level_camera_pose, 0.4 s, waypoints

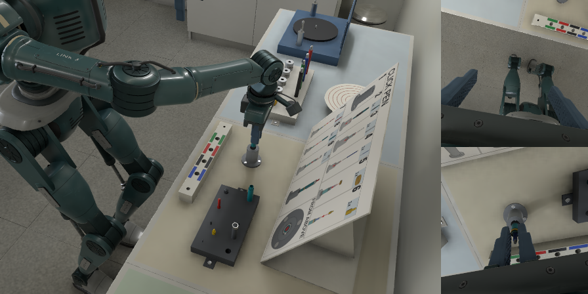R 118 710 756, 0 100 1, -35 1 -94, 12. L -56 465 962, 0 100 0, -35 0 -94, 110. Base. Camera 803, 3 70 71, 100 -4 0
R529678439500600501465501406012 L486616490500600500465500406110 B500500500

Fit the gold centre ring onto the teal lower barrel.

R529678439500600501465501406027
